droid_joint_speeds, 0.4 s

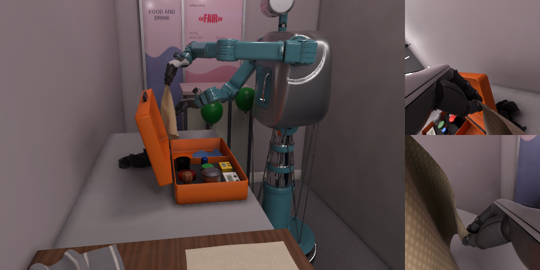R joints 38 10 -61 93 -28 -94 140, 555 -78 956, 74 22 -64, 34 -94 6, 0, tips 15 40 126, 22 51 126, 4 49 126. L joints 96 -14 -93 58 39 -112 126, 582 -10 1133, 39 14 -91, -46 -83 -32, 0, tips 15 -38 125, 22 -49 125, 5 -46 125. Torso joints 378. Base. Camera 620 1407 1340, -13 -94 -31, -99 14 0

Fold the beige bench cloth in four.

[0.04, 0.37, 0.04, 0.40, 0.35, 0.14, -0.46, 1.00, 0.000, 0.000, 0.000, 0.000, 0.000, 0.000, 0.000, 0.000, 0.000, 0.00, 0.29, 0.06, 0.50, 0.04, 0.10, -0.12, 1.00, 0.000, 0.000, 0.000, 0.000, 0.000, 0.000, 0.000, 0.000, 0.000, -0.001, 0.000, 0.000, 0.000]
